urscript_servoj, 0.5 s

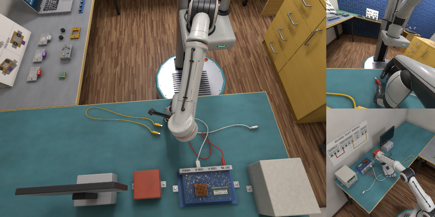R joints 16 58 56 -60 135 148, 579 -233 17, -15 -31 -94, -89 45 0, 10, tips 24 44 154, 25 90 157, 9 62 105, -14 57 94, -31 56 85. Torso joints 465. Base. Camera 961 -253 841, -44 -1 -90, 7 100 -4
servoj([0.2790, 1.0169, 0.9739, -1.0421, 2.3528, 2.5816])
rq_move(236)
set_thumb([0.024, 0.044, 0.154])
set_index([0.025, 0.090, 0.157])
set_middle([0.009, 0.062, 0.105])
set_ring([-0.014, 0.057, 0.094])
set_little([-0.031, 0.056, 0.085])
set_torso([0.465])
set_base([0.000, 0.000, 0.0000])

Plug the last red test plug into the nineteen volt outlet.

servoj([0.2827, 1.0370, 0.9863, -1.0014, 2.2926, 2.6229])
set_ring([-0.014, 0.057, 0.095])
set_little([-0.030, 0.055, 0.085])
set_base([0.000, 0.000, 0.0001])
